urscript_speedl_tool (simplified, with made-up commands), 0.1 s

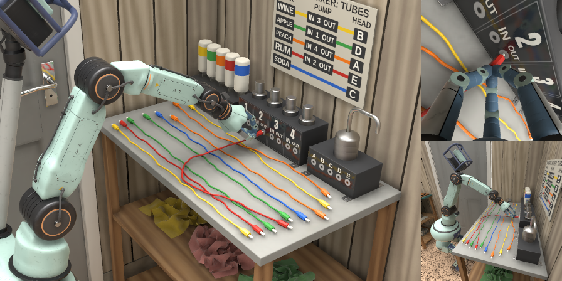R 142 918 1744, 60 68 43, 78 -36 -52, 0, tips 0 -6 148, 6 4 148, -6 4 148. Base. Camera 975, 1 48 88, 100 -1 0

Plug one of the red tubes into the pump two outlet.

speedl(in_tool([0.000, 0.000, 0.000, 0.07, 0.05, 0.09]), a=5)
rq_move(255)
set_thumb([0.000, 0.010, 0.000])
set_index([-0.010, -0.010, 0.000])
set_middle([0.020, -0.010, -0.001])
set_base([0.000, 0.000, 0.00])
